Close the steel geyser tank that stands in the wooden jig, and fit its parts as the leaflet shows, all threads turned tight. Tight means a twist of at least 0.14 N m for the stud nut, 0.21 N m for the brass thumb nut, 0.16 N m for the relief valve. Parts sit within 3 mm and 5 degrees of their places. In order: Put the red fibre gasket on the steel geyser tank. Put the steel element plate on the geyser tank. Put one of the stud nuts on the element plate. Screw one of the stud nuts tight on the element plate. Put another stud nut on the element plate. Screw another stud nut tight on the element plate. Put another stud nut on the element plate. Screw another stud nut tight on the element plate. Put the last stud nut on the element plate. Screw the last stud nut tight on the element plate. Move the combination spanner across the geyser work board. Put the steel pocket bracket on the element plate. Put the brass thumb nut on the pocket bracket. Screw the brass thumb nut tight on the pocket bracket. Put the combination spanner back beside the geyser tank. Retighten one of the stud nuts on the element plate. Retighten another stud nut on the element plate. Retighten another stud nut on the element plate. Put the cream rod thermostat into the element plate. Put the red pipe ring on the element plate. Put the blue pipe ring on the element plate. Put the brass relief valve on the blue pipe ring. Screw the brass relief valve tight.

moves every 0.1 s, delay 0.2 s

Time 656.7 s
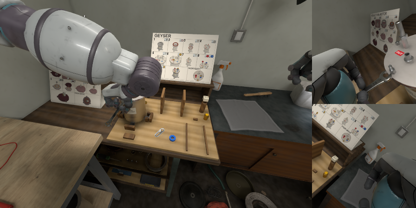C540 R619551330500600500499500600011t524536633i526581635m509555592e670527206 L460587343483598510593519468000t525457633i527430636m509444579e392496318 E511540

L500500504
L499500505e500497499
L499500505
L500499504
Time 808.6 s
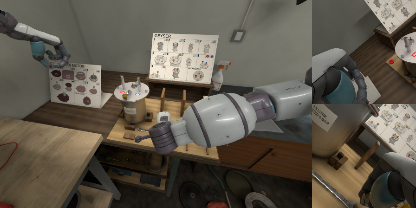C540 R513627349517595528506471595000t517554652i525565655m509555584e608536306 L398552371500600500463500407000t524451633i529435635m509446585e332534256 E511540

Rt504500500i501500500
Rt503488503i500513503m500500501
Rt500470504i497540503m500500506
Rt501445501i496556499m500499509
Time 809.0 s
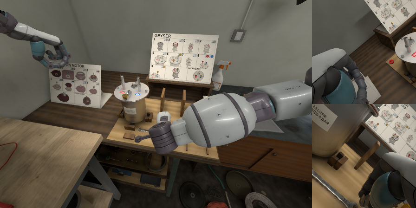C540 R513627349517595528506471595000t519549653i526567656m509555580e608536306 L398552371500600500463500407000t524451633i529435635m509446585e332534256 E511540

Rt503454498i498550494m500499509
Rt503465495i499529494m500500507
Rm500501504
hold
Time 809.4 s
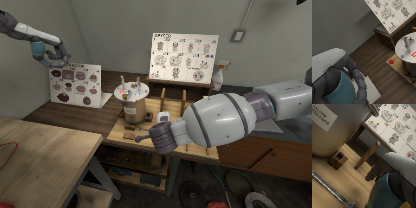C540 R513627349517595528506471595071t521498655i522624655m509553590e608536306 L398552371500600500463500407000t524451633i529435635m509446585e332534256 E511540

hold
R495501500498501502500t500507501i499497501
R491502500495502504500t500511501i499493502
R487503500492503506500t500512501i499490502
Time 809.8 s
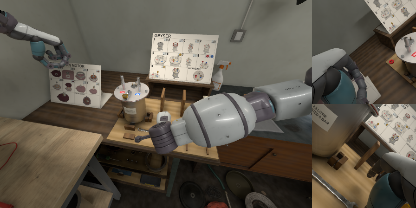C540 R513627349516595528506471595086t521486652i522630653m509554593e608536306 L398552371500600500463500407000t524451633i529435635m509446585e332534256 E511540

R484503500491504507500t500511500i500490501
R483504500490504507500t500511500i500491500e492504504
R483503500490504506500t500511500i500491500e493504504
R485503500491504506500t500509499i500490500e494505503
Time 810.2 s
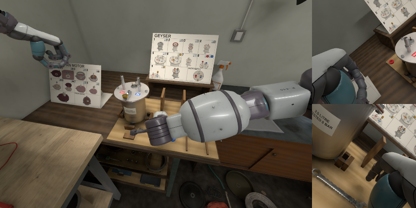C540 R507629349509598516513483598064t522502653i521617655m509554593e607539307 L398552371500600500463500407000t524451633i529435635m509446585e332534256 E511540

R488503500493503505500t501510492i500490498e496507502
R490503499494502504500t502511484i501490492e498507501
R492502500495502503500t502509483i502490487e498505501
R495500501t501506488i502491484e498501501
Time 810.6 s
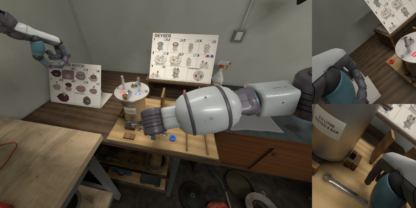C540 R500630348502600502519497598039t523519645i522602652m509554593e604542309 L398552371500600500463500407000t524451633i529435635m509446585e332534256 E511540

R498501499499500501500t500506495i502492489e500501500
Rt500508498i502491494
Rt500510500i501491499
Rt500507500i500495500
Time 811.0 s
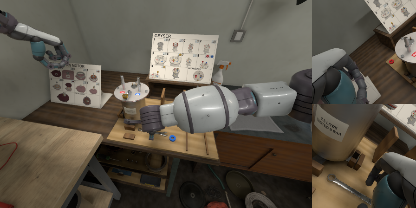C540 R499631348500600500520500598026t524526634i525591636m509554593e603543309 L398552371500600500463500407000t524451633i529435635m509446585e332534256 E511540

Ri500495500
Rt500499500i500497500
Rt500499500
Rt500501500i500499500
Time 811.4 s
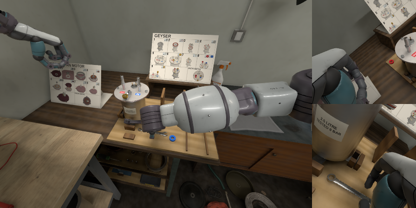C540 R499631348500600500520500598014t524534633i526582635m509554593e604543309 L398552371500600500463500407000t524451633i529435635m509446585e332534256 E511540

Rt501501499i501497499
Ri500499500
Rt500501500
R500503503
R500509508i500501500
R500514510 Lt501498500i500503500
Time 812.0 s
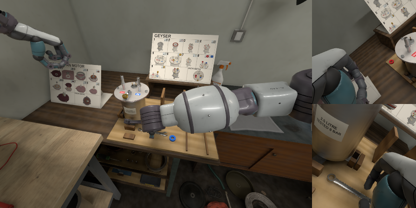C540 R499631348500600500520500598012t524535633i526580635m509554593e604543309 L398552371500600500463500407000t524451633i529435635m509446585e332534256 E511540

R500515508
R500512505e495504502 Li500502499
R500506502e495500502
Re499501500 Lt500498499
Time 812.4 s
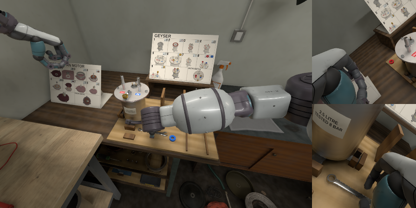C540 R499636351500600500520500598012t524535633i526581635m509554593e603546309 L398552371500600500463500407000t524451633i528435636m509446585e332534256 E511540

Li500501499
hold
R500502500
R500503500500501499500
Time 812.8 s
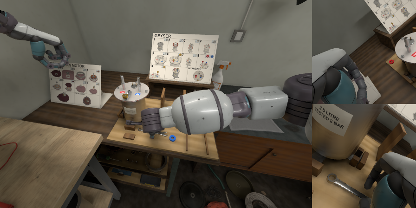C540 R499637351500600500520500598012t524535633i526581635m509554593e602546309 L398552371500600500463500407000t524451633i528435635m509446585e332534256 E511540

R500504500
R500504499
R500505499
R500505500 Lt500499499
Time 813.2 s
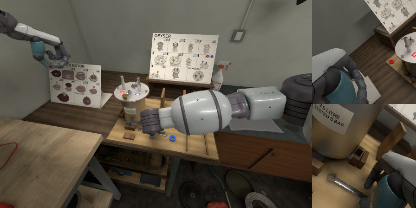C540 R499638351501600500521500598012t524535633i526581635m509554593e602547310 L398552371500600500463500407000t524451633i528435635m509446585e332534256 E511540

R500505500
R500504500 Lt501499499
R500500500
hold
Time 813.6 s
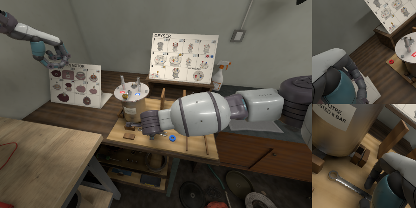C540 R498640351501600500521500598012t524535633i526581635m509554593e601549310 L398552371500600500463500407000t523451633i528435635m509446585e332534256 E511540

hold
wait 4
Rt500503500i500496500
Rt500505500i500495500
Rt500504500i501495500
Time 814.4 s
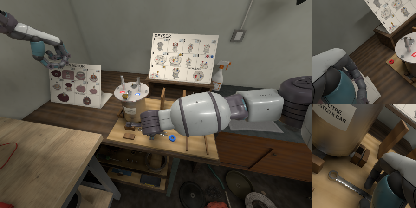C540 R499640351501600500521500598012t524536633i526581635m509554593e601548310 L398552371500600500463500407000t524451633i528435635m509446585e332534256 E511540

Ri501495500
Rt500502500i501495500
Rt500502500i500495500
Rt500503500i500495500
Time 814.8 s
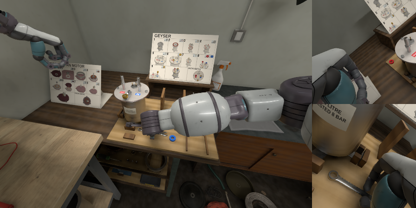C540 R499640351501600500521500598003t524540633i527573635m509554593e601548310 L398552371500600500463500407000t524451633i528435635m509446585e332534256 E511540

Rt500504500i500495500
Rt500500499i500499500
Rt501503498i501497498m500500499
R500502500m500500497
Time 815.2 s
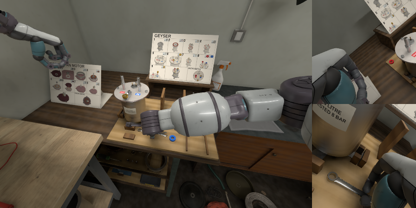C540 R498640351501600500521500598000t524542634i527570636m509554593e601548310 L398552371500600500463500407000t524451633i528435635m509446585e332534256 E511540

Rt500504499i500496498m500500496
R500502500i500496498m500500496
hold
hold
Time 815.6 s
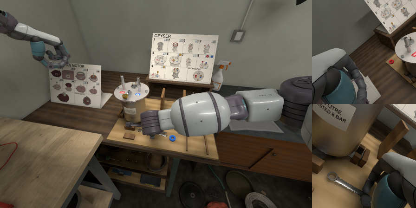C540 R498640351501600500521500598000t524542633i527570635m509554589e601549310 L398552371500600500463500407000t524451633i528435635m509446585e332534256 E511540

hold
R500501500
hold
hold
R500502500
hold
Li500501499
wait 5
R500501500
hold
hold
R500498500
R500495500
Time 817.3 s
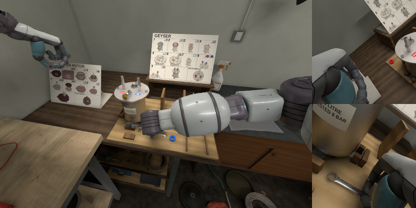C540 R498640351501600500521500598000t524542633i527570635m509554588e601549310 L398552371500600500463500407000t524451633i528435635m509446585e332534256 E511540

R500492500 Lt500499500
R500491500
R500490500t501505498i501495498m500500498
R500491500
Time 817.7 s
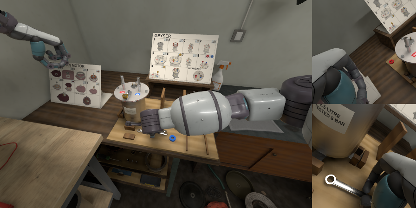C540 R499637351501600500521500598000t524542634i527569635m509554587e602547309 L398552371500600500463500407000t524452633i528435635m509446585e332534256 E511540

R500494500t502507497i501495498m500500497
hold
Rt502509496i501494497m500500498
hold
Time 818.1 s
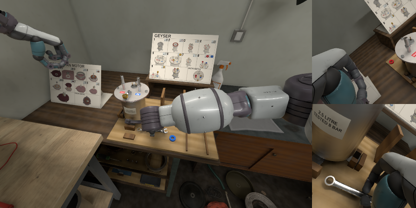C540 R499635351501600500521500598000t524542634i528568635m509554584e602546309 L398552371500600500463500407000t524452633i528435635m509446585e332534256 E511540

R500501500t502510495i501493497m500501498
R500504500
R500508500t502511494i501493497m500501497e500503500
R500511500e500505500
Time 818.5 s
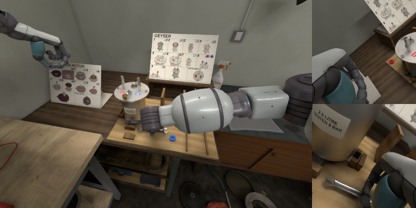C540 R499635351501600500521500598000t524542634i528567634m509555582e602547309 L398552371500600500463500407000t524452633i528435635m509446585e332534256 E511540

R499510500e498504501
R499506500
R500502500
Rt502512494i501493497m500500499
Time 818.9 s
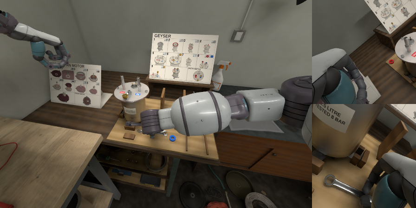C540 R498639351500600500521500598000t524542634i528567634m509556580e601548310 L398552371500600500463500407000t524452633i528435635m509446585e332534256 E511540

hold
R500500500
hold
hold
hold
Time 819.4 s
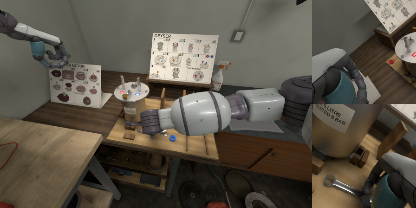C540 R498639351500600500521500598000t524542634i528567634m509556579e602548310 L398552371500600500463500407000t524452633i528435635m509446585e332534256 E511540

R500500500
hold
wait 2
Ri501494498m500500499
R500501500t501506497i501497499
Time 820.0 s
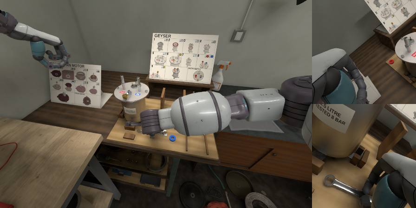C540 R498639351500600500521500598000t524542634i528567634m509556579e602548310 L398552371500600500463500407000t524452633i528435635m509446585e332534256 E511540

R500502500t500499500i500499500m500500501
Ri500501500m500500501
R500502500t500499500
Rt500499500i500501499
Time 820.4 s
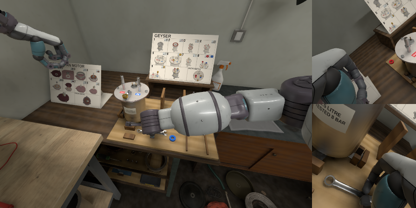C540 R498639351501600500521500598000t524542634i528568635m509556579e601548310 L398552371500600500463500407000t524452633i528435635m509446585e332534256 E511540

Rt500498500i499501499
Rt500494500i499506499m500500501
Rt500491500i498512500m500499506
Rt500495500m500498509
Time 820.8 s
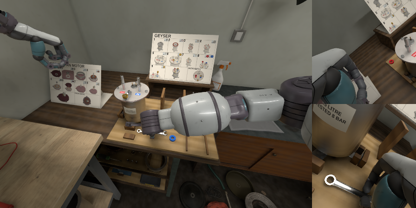C540 R498639351501600500521500598004t524539634i527571634m509556580e601549310 L398552371500600500463500407000t524452633i528435635m509446585e332534256 E511540

Rt500499499i499505501m500499509
Rm500500507
Rt500501500
hold
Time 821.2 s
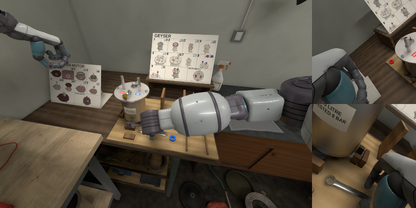C540 R498639351501600500521500598012t524535633i526581635m509554590e601549310 L398552371500600500463500407000t524452633i528435635m509446585e332534256 E511540

R500501500
Rm500500501
hold
Lt501498499
hold
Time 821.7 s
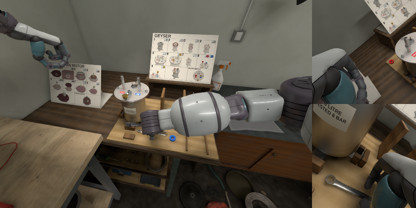C540 R498639351501600500521500598012t524535634i526581635m509554593e601549310 L398552371500600500463500407000t524451633i528435635m509446585e332534256 E511540

hold
R500500500501499501500
R499499500501498501500
R498499499501498500500
R497499499501497500500
R497500499502497500500
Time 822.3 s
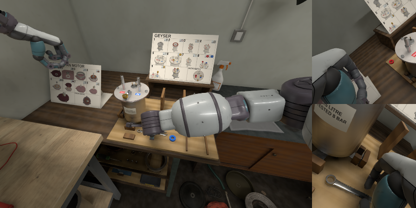C540 R498639351500600501519499598012t524535634i526581635m509554593e602549309 L398552371500600500463500407000t524451633i528435635m509446585e332534256 E511540

R498500500502498500500
R499500499501498500500
R499500499501497500500
R499501500
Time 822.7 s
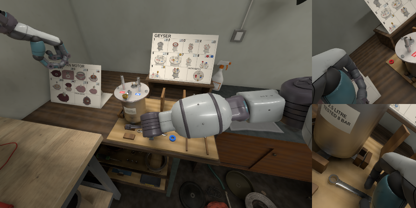C540 R497639351500600503515497599012t524535634i526581635m509554593e602549309 L398552371500600500463500407000t524451633i528435635m509446585e332534256 E511540

R499503500
R499504500
R499505500
R500500500
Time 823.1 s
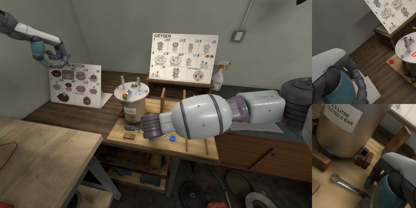C540 R497640351500600504513496599012t524535634i526581635m509554593e602549309 L398552371500600500463500407000t524451633i528435635m509446585e332534256 E511540

Rt501501500
Lt500499500
Rt501500500
hold
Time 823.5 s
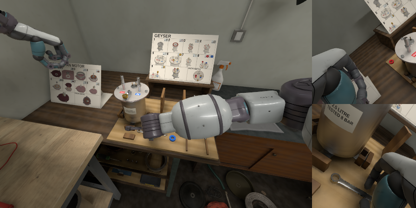C540 R497640351500600504513496599011t524536633i526581635m509554593e602550309 L398552371500600500463500407000t524451633i528435635m509446585e332534256 E511540

hold
Rt500501500i500498500
Rt500504500i501495500
hold
Ri501495500
Rt499502500i500496500
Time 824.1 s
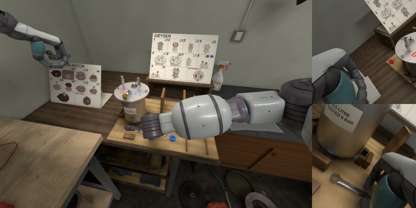C540 R497640351500600504513496599007t524539633i527577635m509554593e602550309 L398552371500600500463500407000t524451633i528435635m509446585e332534256 E511540

Rt499502500i500496500
Rt500503500i500496500
Rt500504500i500496500
Rt500504500i500495500
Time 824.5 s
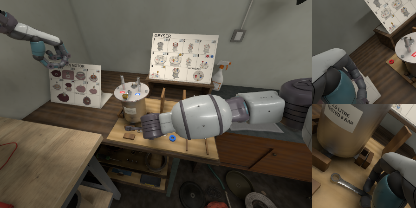C540 R497640351500600504513496599002t524541633i527572635m509554593e602550309 L398552371500600500463500407000t524451633i528435635m509446585e332534256 E511540

Rt500501499i500498499
R500501500t501503498i501497498m500500498
R500502500t501504498i501496498m500500496
hold
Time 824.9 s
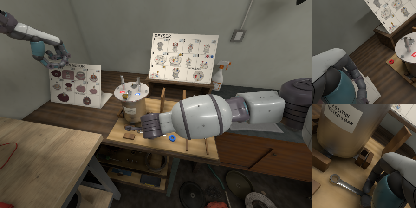C540 R497640351500600504513496599000t524542633i527570635m509554592e602550309 L398552371500600500463500407000t524451633i528435635m509446585e332534256 E511540

R500502500m500500497
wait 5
R500501500 Li501502499
Lt501498499
R500502500
hold
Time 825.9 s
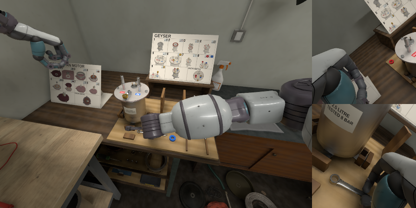C540 R496640351500600504513496599000t524543633i527570636m509554588e602550309 L398552371500600500463500407000t524451633i529435635m509446585e332534256 E511540

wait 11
Lt500499500
hold
hold
R500497500
R500494500i501495497m500500499
R500491501
R500490500m500500498
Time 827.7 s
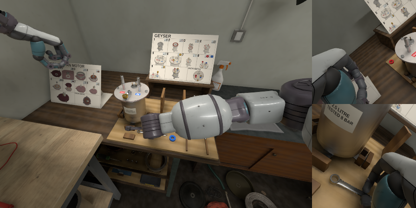C540 R497639351500600504513496599000t524543633i527570636m509554588e603549309 L398552371500600500463500407000t524451633i529435635m509446585e332534256 E511540

R500489500t501505498m500500497
R499490500t501506498i500496498m500500496
Ri501495498m500500496
Rm500500496
